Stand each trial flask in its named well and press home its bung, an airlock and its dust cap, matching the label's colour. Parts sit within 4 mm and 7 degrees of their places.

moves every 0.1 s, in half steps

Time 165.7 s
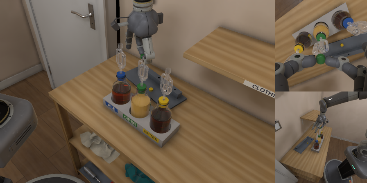C542 R506609413506600502473500596016t500478657i530598675m500518659r470601674e420508367

hold
hold
Rt500501499m500497499
Rt500500501m500499500
Rt500498500m500501500
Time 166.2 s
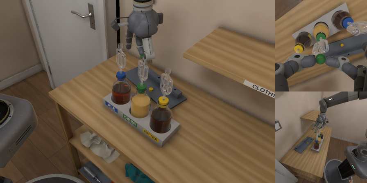C542 R506609413506600502473500596017t500477657i530598675m500518659r470601674e420508367

Rt500497500m500503500
Rt500496500m500504500
Rt500494500i500508496m500507500r500507496
Rt500496500i500516490r500514491
Rt500498500i500516490r500518487
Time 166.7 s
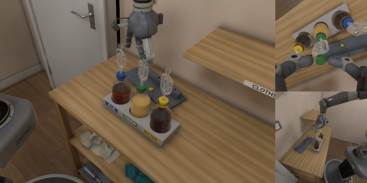C542 R506609413506600502473500596030t500472657i530608669m500525660r470609669e420508367

Ri500516489
Ri500512491r500511491
R500490500i500509493r500507494
R500470500t500500501i500506495r500505496
R500456500
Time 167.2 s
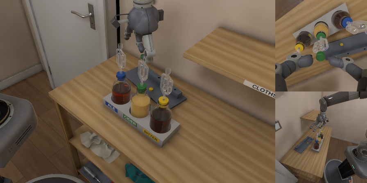C542 R507605413507600502472500596031t500472658i530624658m500526660r470624657e419508367

R497456500
R500468500
R500488500
R500498500
hold
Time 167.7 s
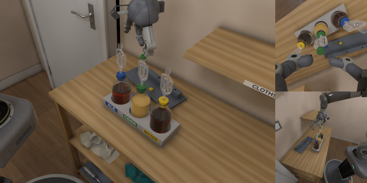C542 R506600413506600502473500596031t500471658i530625657m500526660r470624657e418507366

hold
R512500517500494500500
R528504535499490501500
R540518554499486504500e560524524
R546534565500484503500e572532529
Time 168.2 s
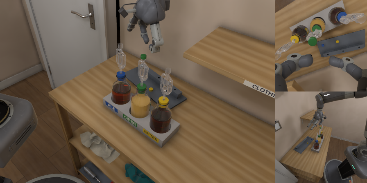C542 R513602422504600502465500593031t500471658i530625657m500526660r470624657e425510370

R541554564499486501500
R531570560499486501500
R523580555500484500500
R515586548500486500500
R510590545500486500500
